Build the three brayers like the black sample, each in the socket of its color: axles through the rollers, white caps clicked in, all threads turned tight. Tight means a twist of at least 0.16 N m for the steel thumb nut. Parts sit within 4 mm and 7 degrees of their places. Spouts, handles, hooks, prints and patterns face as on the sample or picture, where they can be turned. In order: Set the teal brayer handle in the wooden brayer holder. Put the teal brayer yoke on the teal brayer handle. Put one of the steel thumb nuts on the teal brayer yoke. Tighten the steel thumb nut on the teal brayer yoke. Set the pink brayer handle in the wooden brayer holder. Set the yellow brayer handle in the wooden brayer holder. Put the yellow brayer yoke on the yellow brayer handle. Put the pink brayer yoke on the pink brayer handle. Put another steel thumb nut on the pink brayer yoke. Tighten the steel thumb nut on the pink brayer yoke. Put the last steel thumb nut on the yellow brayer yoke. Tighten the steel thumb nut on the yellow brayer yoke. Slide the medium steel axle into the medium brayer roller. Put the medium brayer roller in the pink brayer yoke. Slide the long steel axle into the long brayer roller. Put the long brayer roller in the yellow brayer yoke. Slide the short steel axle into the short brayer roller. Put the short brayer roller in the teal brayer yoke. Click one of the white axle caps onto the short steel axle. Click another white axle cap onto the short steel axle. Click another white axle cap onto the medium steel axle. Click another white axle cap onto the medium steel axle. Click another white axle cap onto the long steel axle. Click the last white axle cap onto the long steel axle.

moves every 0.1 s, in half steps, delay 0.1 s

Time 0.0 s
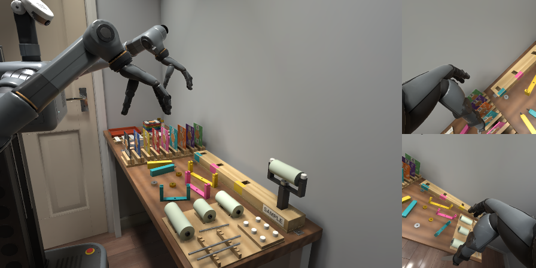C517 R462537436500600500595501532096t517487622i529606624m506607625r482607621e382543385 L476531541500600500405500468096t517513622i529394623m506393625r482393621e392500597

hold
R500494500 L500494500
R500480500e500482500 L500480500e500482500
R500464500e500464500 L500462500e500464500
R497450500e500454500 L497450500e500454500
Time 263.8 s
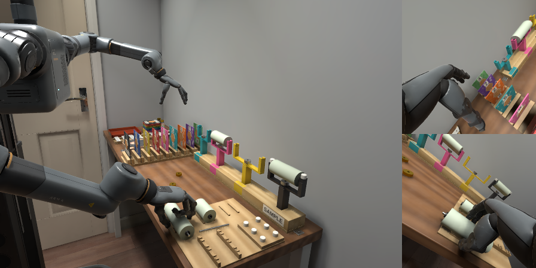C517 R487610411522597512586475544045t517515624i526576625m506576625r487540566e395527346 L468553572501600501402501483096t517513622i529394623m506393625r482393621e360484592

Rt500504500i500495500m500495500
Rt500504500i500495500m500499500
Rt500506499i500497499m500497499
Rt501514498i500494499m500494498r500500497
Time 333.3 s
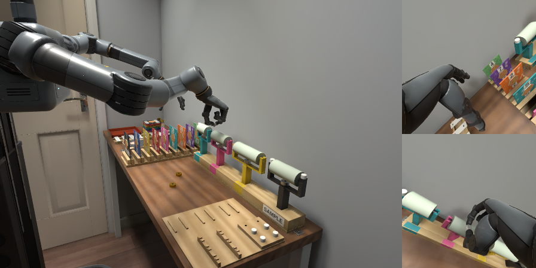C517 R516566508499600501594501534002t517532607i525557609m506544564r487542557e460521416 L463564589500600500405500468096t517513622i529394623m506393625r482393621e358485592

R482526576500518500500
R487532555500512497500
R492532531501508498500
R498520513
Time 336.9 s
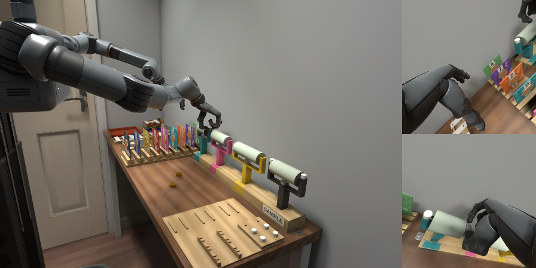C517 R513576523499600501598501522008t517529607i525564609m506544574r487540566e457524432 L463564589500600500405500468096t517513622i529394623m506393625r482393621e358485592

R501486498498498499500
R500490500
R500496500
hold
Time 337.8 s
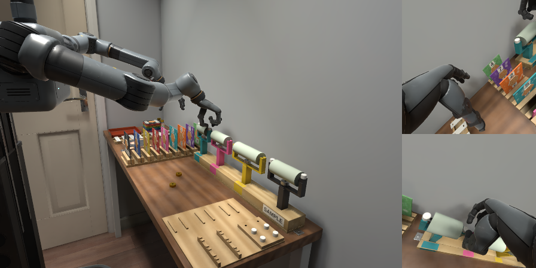C517 R513573523500600500597500523003t517532608i525560609m506544575r487541566e457523432 L463564589500600500405500469096t517513622i529394623m506393625r482393621e358485592

Rt500503500i500495500
Ri500495500
Rt500503500i500495500
Rt500504500i500495500
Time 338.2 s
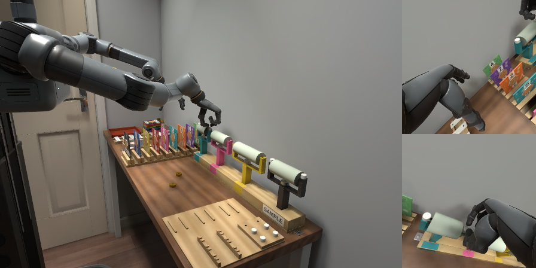C517 R513573523500600500597500523000t517535608i525554609m506544575r487541566e457523432 L463564589500600500405500469096t517513622i529394623m506393625r482393621e358485592

Rt500504500
Rt500505500
Rt500505500
Rt500501499i500498499
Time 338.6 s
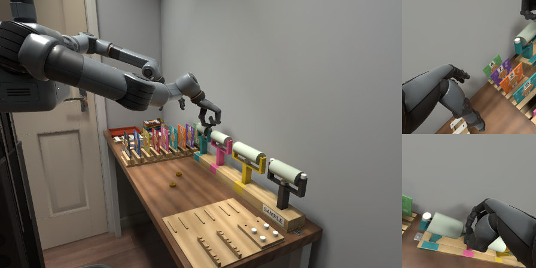C517 R513573523500600500597500523000t517539608i524551609m506544575r487541566e457523432 L463564589500600500405500469096t517513622i529394623m506393625r482393621e358485592

Rt501502498i500497498m500500498r500500499
Rm500500497r500500497
hold
Rt500502499m500500497r500500497
R500506500m500500497r500500498
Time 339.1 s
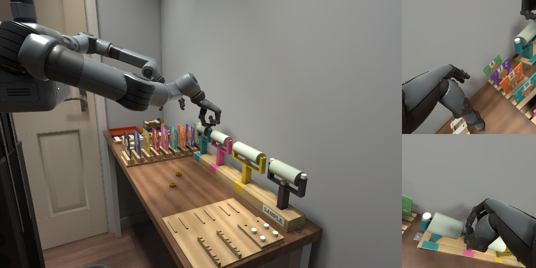C517 R513573523500600500597500523000t517539608i524550609m506544572r487541563e457523432 L463564589500600500405500469096t517513622i529394623m506393625r482393621e358485592

R500512500
R500514500m500500498r500500499
R498516499t501503499i500497498
R497520500t502506498i500494497m500500499r500501498
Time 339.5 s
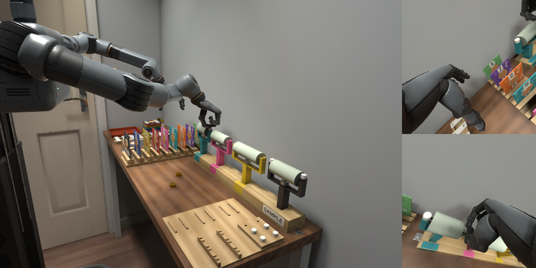C517 R513574523500600500597500523000t517539607i524550608m506544569r487541562e457523432 L463564589501600500405501469096t517513622i529394623m506393625r482393621e358485592

R499522502t502507497i500493496m500500497r500501497
R499522502
R499522502m500500497r500501497
R499522502m500500497
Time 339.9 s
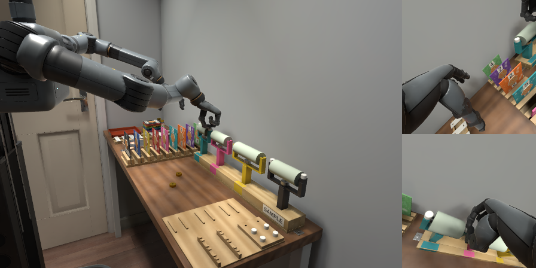C517 R513575523501600500597499523000t516540605i524549607m506544566r487542559e456524432 L463564589501600500405501469096t517513622i529394623m506393625r482393621e358485592

Rm500501498r500501498
Rm500501498
hold
R499522502
R499526502
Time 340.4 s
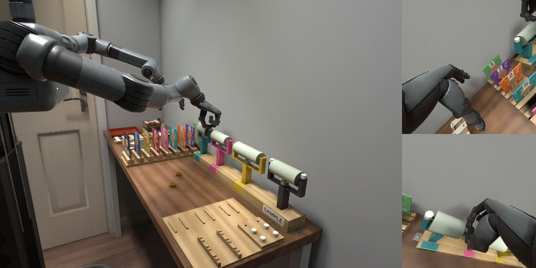C517 R513575523501600500597499523000t516540605i524549607m506545564r486543557e456524432 L463564589501600500405501469096t517513622i529394623m506393625r482393621e358485592

R499532502
R499536502
R499540502
R499542502
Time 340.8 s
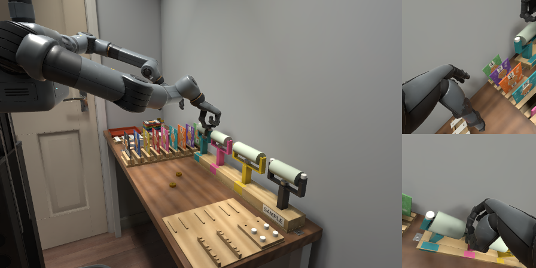C517 R513575523501600501597499523000t516540604i524549606m506545564r486543557e456524432 L463563589501600500405501469096t517513622i529394623m506393625r482393621e358485592

R499544502
R499546502
hold
R499546502
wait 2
R499538502t503505501i500497500m500500501
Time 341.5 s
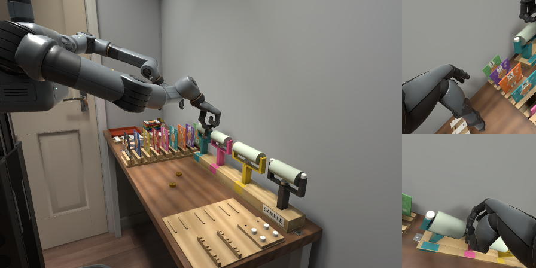C517 R513576523501600501597498523000t516540604i524549606m506545564r486543557e456524432 L462563589501600501405501469096t517513622i529394623m506393625r482393621e358485592

R499528502t502497502i501505502m500499505r500499504
R500510500t501488503i501515503m500499509r500500506
R500488497t501485505i501518504m500501508r500498509
R502462487499502502500t501484505i501515503m500501506
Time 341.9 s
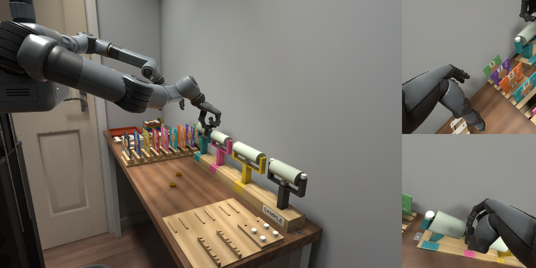C517 R513575523499600500597501523003t517533606i525560608m506544571r487542563e456524432 L463564590500600500405500468096t517513622i529394623m506393625r482393621e358485592

R507440470500506500500t501489502i501508501m500500504
R514430446500508500500t500497500i500502500e517474456
R521432431500510500500t500501499
R527436418500512500500
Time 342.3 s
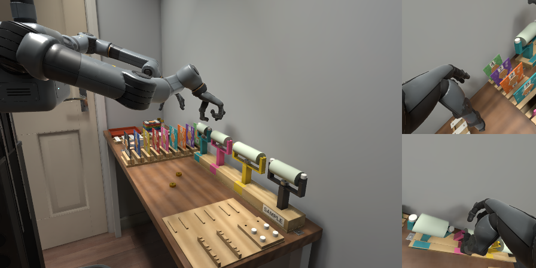C517 R516561513500600500598500518015t517524608i526567609m506544575r487541566e460520423 L463564589501600500405501468096t517513622i529394623m506393625r482393621e358485592

R529444412500512500500 L503502500
R529448410499512502500
R528448411499512502500e503478438
R527452408500512500500e502476440
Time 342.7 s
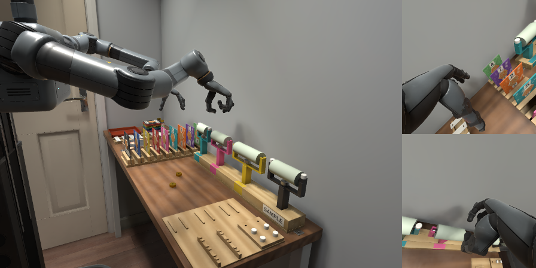C517 R522550494500600500600500509014t517525608i526567609m506544575r487541566e461516409 L464564589500600500405500469096t517513622i529394623m506393625r482393621e358485592

R529456405500512500500e496480438 L497500500
R530462401499512502500e494482441
R532466402499512502500e489482440
R530474401500512500500
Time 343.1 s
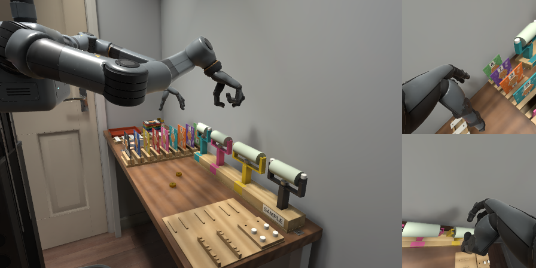C517 R529541474499600500600501500014t517525608i526567609m506544575r487541566e460512396 L463564589500600500405500469096t517513622i529394623m506393625r482393621e358485592

R531478399500512500500
R531484399498512499500
R533492398500512500500
R533506398499512502500
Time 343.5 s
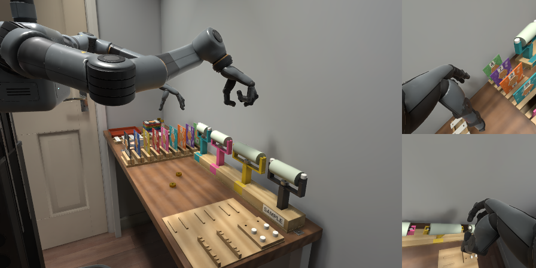C517 R536538452500600500600500491014t517525608i526567609m506544575r487541566e456510384 L463564589500600500405500469096t517513622i529394623m506393625r482393621e358485592

R531516399499514502500e477492456
R531530404500512500500e476494458
R529542405498512499500
R526556413498512499500
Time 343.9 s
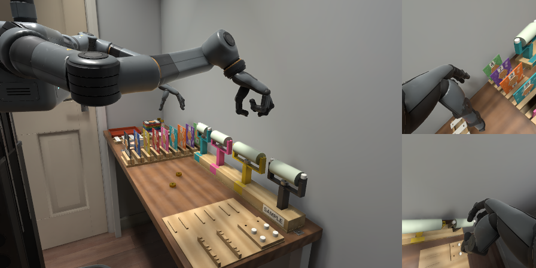C517 R542543431499600500598501482014t517525608i526567609m506544575r487541566e451510375 L463564589500600500405500469096t517513622i529394623m506393625r482393621e358485592

R525566422500512500500
R521578431500512500500
R518586441500514500500
R514594453500512500500
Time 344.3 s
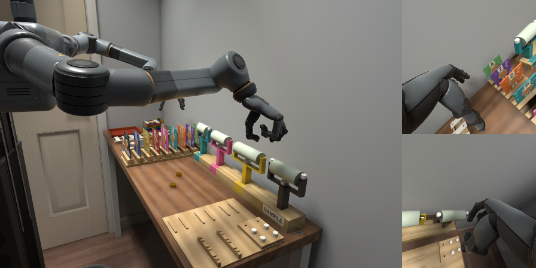C517 R547559416499600500596501473014t517525608i526567609m506544575r487541566e447515372 L463564589500600500405500469096t517513622i529394623m506393625r482393621e358485592

R512600459500512497500
R508604469500512497500e493536510
R508604476500512500500e499534519
R506606482500512500500e500540527
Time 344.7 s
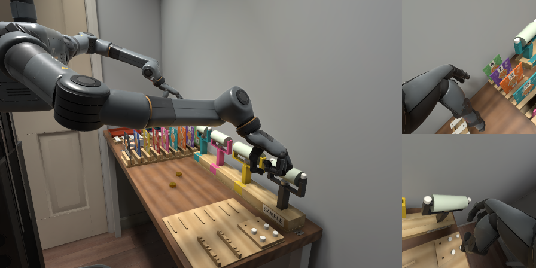C517 R549581408499600500593501464014t517525608i526567609m506544575r487541566e446522375 L463564589500600500405501469096t517513622i529394623m506393625r482393621e358485592

R505606486498512499500e501540533
R503602490498512499500
R502592494501512498500
R500572497501508498500
